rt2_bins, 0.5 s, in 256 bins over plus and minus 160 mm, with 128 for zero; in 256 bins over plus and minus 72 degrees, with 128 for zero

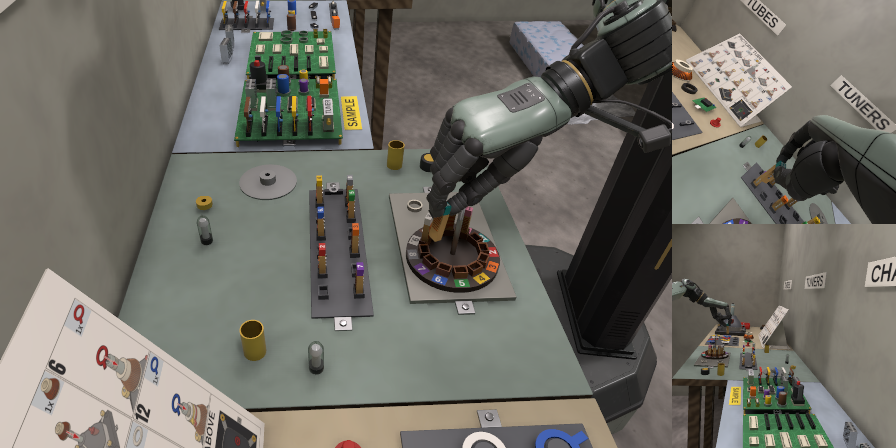R 372 455 168, 36 4 -93, 84 42 34, 0, tips 25 56 144, 28 79 150, 7 43 87, -13 42 77. Camera 454 967 572, 9 -74 -66, -99 -12 1

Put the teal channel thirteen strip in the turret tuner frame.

0 81 58 98 125 136 149 255 128 128 128 128 128 128 128 128 128 128 128 128
